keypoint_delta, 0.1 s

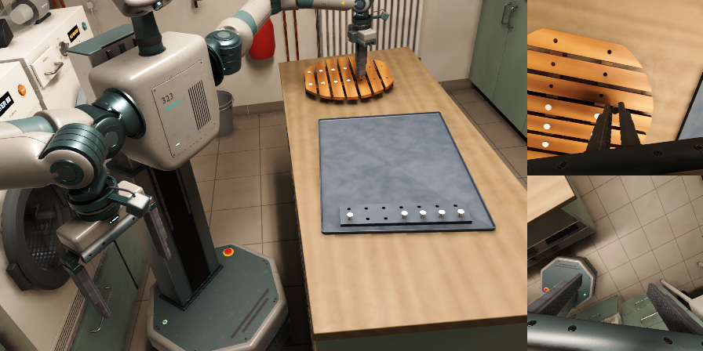R -289 548 463, 0 100 0, -56 0 -83, 128. L 287 701 1516, -1 100 -1, 30 -1 -95, 14. Base. Camera 791, -7 60 79, 99 12 0

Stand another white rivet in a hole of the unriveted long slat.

R500500500 L505501570498500515506500490 B500500500
